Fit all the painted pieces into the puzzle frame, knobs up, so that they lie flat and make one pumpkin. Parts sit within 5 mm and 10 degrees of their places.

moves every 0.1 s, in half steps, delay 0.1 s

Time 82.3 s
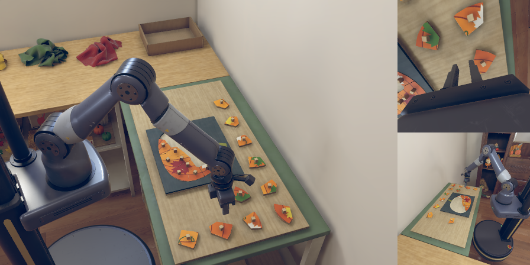C543 R527765445506600502522501402027e461649457

R595512481499498508500
R576510484499500506500
R557508488497500504500
R532504492
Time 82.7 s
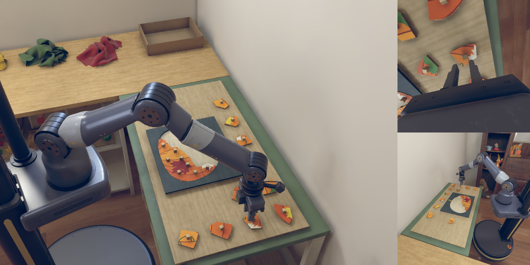C543 R544767442500600501523501403027e472666456

R515502497
hold
hold
hold
hold
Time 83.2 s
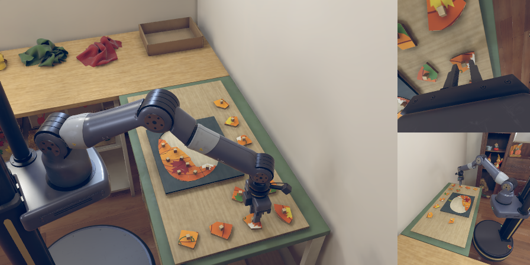C543 R546768442501600500523500403027e473668456

R496510499
R494520499
R496522501
R498516502
hold
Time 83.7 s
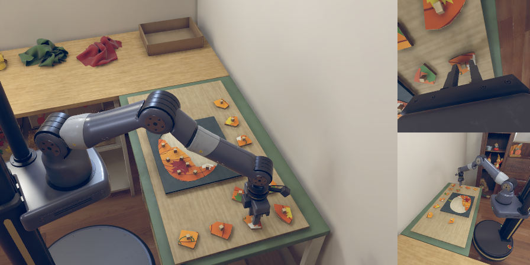C543 R545772442501600500523500403027e473669455

R498500500
hold
hold
R498498500500500500473
hold
